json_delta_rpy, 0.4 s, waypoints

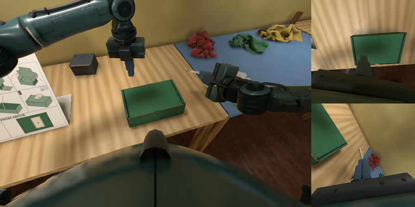R 494 -176 200, 89 26 -38, 43 -15 89, 0. L 502 88 203, -1 1 -100, -1 -100 -1, 0. Base. Head 0 52. Camera 105 -2 526, 62 0 -79, 0 -100 0

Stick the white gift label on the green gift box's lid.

{"right": {"position": {"x": -0.3, "y": 1.8, "z": 0.7}, "rotation": {"roll": -0.1, "pitch": 0.0, "yaw": 0.0}}, "left": {"position": {"x": -0.1, "y": 1.8, "z": 0.5}, "rotation": {"roll": -0.4, "pitch": 0.0, "yaw": 0.1}}, "base": {"forward": 0.1, "left": -3.7, "turn_left": -0.9}, "head": {"pan": 0.1, "tilt": -0.1}}
